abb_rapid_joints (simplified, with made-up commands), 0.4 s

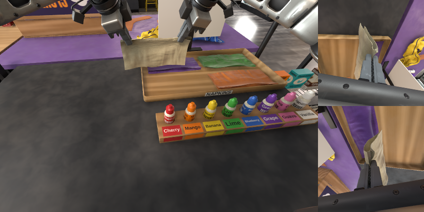R joints 92 35 -73 76 -97 80 -52, 608 -158 170, 40 26 -88, -91 0 -41, 2. L joints 99 17 -84 68 -94 75 -42, 609 27 171, 39 -26 -88, 91 -1 41, 2. Torso joints 295. Base. Head -8 48. Camera 118 -11 367, 66 -9 -74, -14 -99 0
T_ROB_R: MoveAbsJ [92.3,34.7,-72.9,75.8,-96.6,80.2,-52.3], v10, fine, tool0;
T_ROB_R: g_MoveTo 2.4;
T_ROB_L: MoveAbsJ [99.3,16.9,-84.2,67.7,-93.8,74.5,-41.5], v10, fine, tool0;
T_ROB_L: g_MoveTo 2.3;
Set_torso [295.2];
Set_base [0.0,0.0,0.0];
Set_head [-7.9,48.0];

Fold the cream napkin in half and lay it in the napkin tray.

T_ROB_R: MoveAbsJ [90.8,39.3,-71.9,73.4,-96.4,77.8,-59.8], v150, fine, tool0;
T_ROB_R: g_MoveTo 4.5;
T_ROB_L: MoveAbsJ [99.0,7.7,-85.5,59.8,-97.0,71.1,-40.2], v150, fine, tool0;
T_ROB_L: g_MoveTo 0.0;
Set_head [-8.1,47.9];
